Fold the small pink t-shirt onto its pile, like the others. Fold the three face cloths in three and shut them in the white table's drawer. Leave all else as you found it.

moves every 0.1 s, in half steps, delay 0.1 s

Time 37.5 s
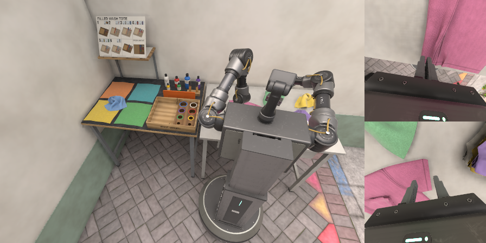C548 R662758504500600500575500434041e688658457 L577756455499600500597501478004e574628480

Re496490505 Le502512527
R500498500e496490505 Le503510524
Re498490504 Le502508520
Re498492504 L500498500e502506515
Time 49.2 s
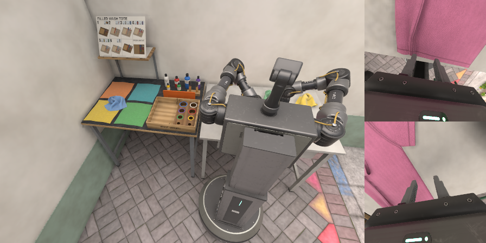C548 R650754475491600501588508452042e701651451 L595756446500600500598500478044e575654492

R541510585498518492500 L584506485500502500500
R542516587498518492500e465510523 L587510483500502500500e546524468
R540518583500518493500 L587512483500504500500e540538474
R535518577500516493500 L580512485
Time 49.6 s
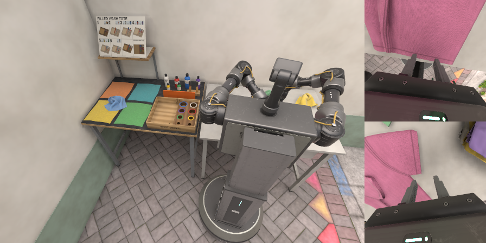C548 R658757493496600500581503441042e694654455 L612758443499600499597501476044e585658486

R527518561500514493500 L565512487502502499500
R519518544500510496500 L549514489
R511518526501508497500 L533514492
R505518513e492512507 L520516498e504526495
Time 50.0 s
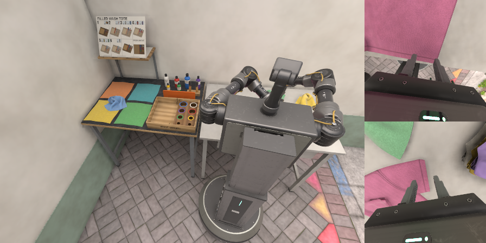C548 R664760505500600499575500434042e687658458 L625761440499600500597501475044e591662480

R503516505502502499500e497512502 L511514498e498532501
R501510506 L506512499e495528503
R499506503
hold
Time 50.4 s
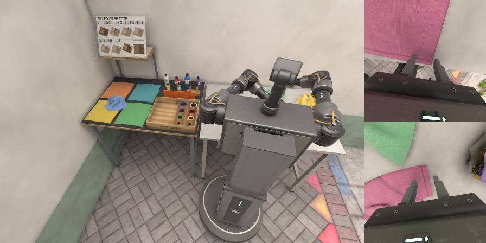C548 R664763506500600500574500433042e686660459 L627764440500600500597500475044e591667480

L500500500
hold
L500500500499500498497
R500502500500502500500 L502504499
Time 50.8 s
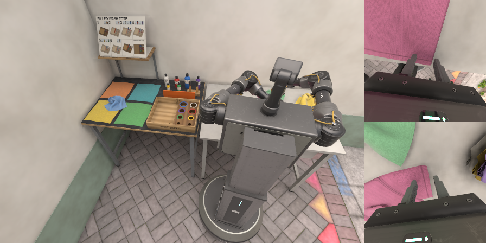C548 R664764506500600500574500433042e686660459 L627764440500600500597500475044e591667480

R500506500 L505506497500500500500
R500512500500502500500 L507510496500498500500
R500514500500502500500 L509514495500496500497
R500514500 L507516496
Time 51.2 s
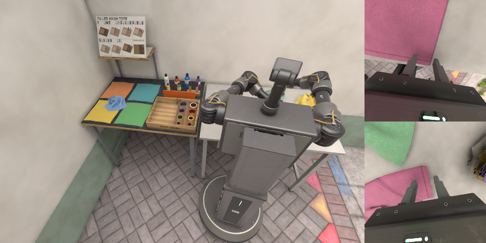C548 R664765506500600500573500432042e686662459 L628765439500600499597500476038e592669479

R498514501 L508514498
R500514500 L503512498
R500512500 L502510499
R500508500 L500508500
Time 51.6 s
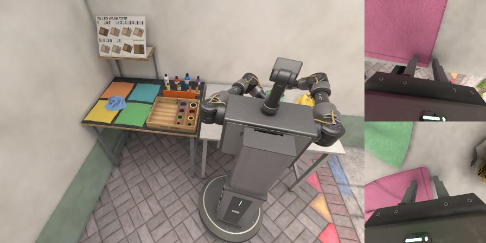C548 R664768506500600500573500432042e686664459 L629768439500600499597500476038e592671478

R500506500 L500506500
hold
L500504500
hold
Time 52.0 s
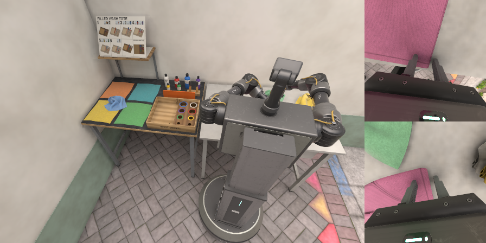C548 R664769506500600500573500432042e686665459 L630769439500600500597500476038e593672478

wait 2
R497502502500502500492 L496504500500500500495
R496502505500502500486 L494504501500500500489
R494502506 L492504502
R496502505499500498485 L492504502500498500483
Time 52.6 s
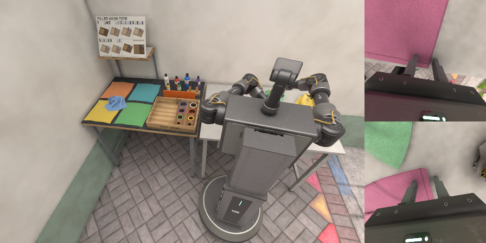C548 R663769507500600501572501431030e685665460 L629769439500600500597500476031e592671478

R495502503 L492504502
R496502505498500501494 L492504502500500500495
R494502506 L492504502
R494504506500500500494 L492504502499500498495
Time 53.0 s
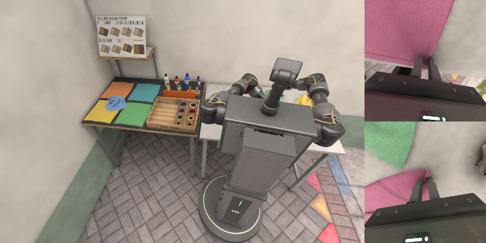C548 R663769508500600500572500431016e683665460 L628769439500600500597500477015e592672479

R493504504 L490504503
R493502504500500500497 L492504502500500500497
R494502506 L492504502
R496504505 L492504502500500500497
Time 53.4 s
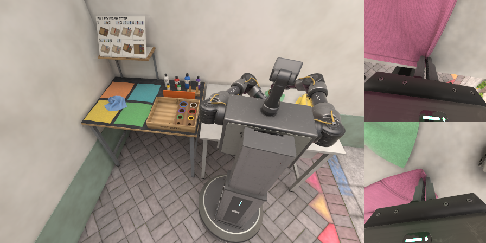C548 R661769509500600500572500431005e682666461 L626769439500600500597500477005e591672480

hold
L497504502498500501505
hold
L498504501500500500495
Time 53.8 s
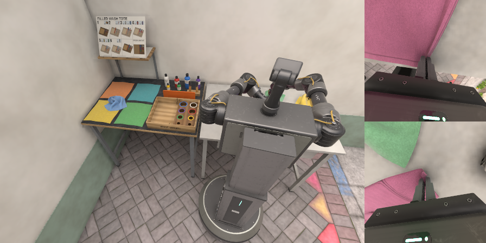C548 R661769509500600500572500431005e681666461 L626769439500600499597500477004e590672480

R498502501
hold
hold
hold
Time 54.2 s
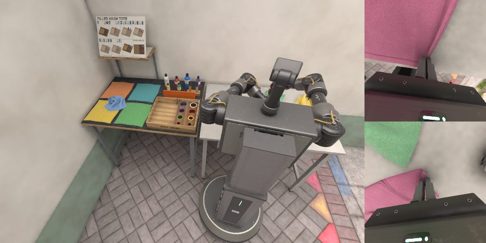C548 R661769509500600500572500431005e681666461 L626769439500600500597499477002e590672480

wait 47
R498496501 L498500501
R497486499500498500500 L498494501
R494474501500496500500 L498490501
R488464503500492500500 L496484500499500498500
R479454503500486500500 L493482500499500494500
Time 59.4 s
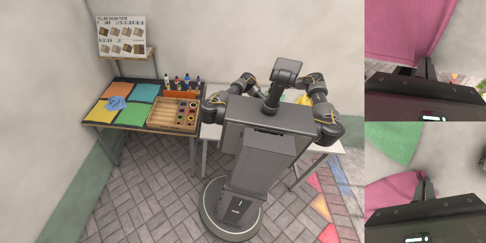C548 R660765509500600500574500432005e681662461 L625768440500600499597500477002e589670481

R471450506500482500500 L489482502499500491500
R466450509500478500500 L488486503498500489500
R463456508500478500500 L488488503498500489500
R460460507500476500500 L488488503497500490500
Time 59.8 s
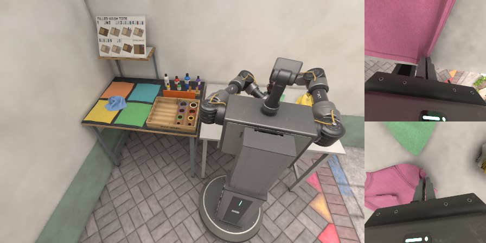C548 R654755511500600500582500443005e678655462 L623764440507600499597493477002e585669485

R452464510500474500500 L486490504496500489500
R443470511499472498500 L481492504497500488500
R435470513498470501500 L477492504498500485500
R437474512500470500500 L479492503496498486500
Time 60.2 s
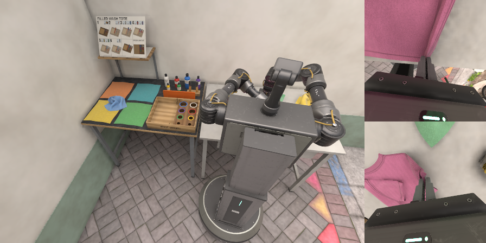C548 R643748513500600500592500460005e669650464 L620762441515599497596485477002e578669490

R442476512500474500500 L481494504497498488500
R456484508500480500500 L487496501498500492500
R471488506500486500500 L491498501499500494500
R487494501 L496498500
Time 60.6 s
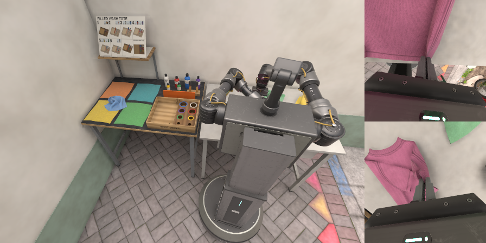C548 R633744515500600500597500476004e660648465 L616761441523597495595477478002e572670494

R496498500
L500500500
hold
hold
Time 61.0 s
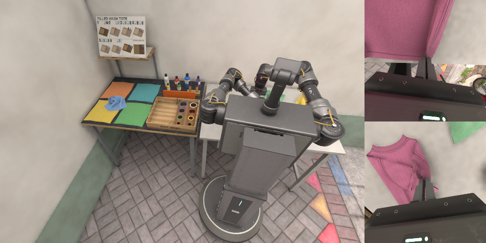C548 R632743515500600500598500478004e659647465 L616761441524597495595476479002e571670494

R500500500500498500500
R502500499500500500500 L502500499 B500500501
R506500499 L503500498500502500500 B500500504
R510500497 L505500497 B500500509
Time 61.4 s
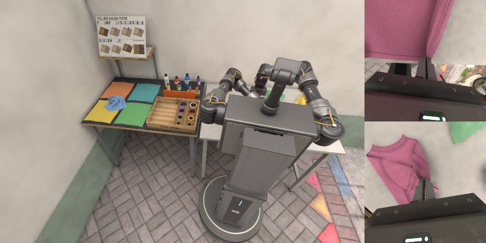C548 R632743515500600500598500478004e660647465 L616761441523597495595476478002e571670494

R511500496500502500500 L505500497500502500500 B500500514
R513498495500504500500 L505500497500502500500 B500500517
R519498493500504500500 L509500495500504500500 B500500520
R524500490500504500500 L512500493499506498500 B500500521
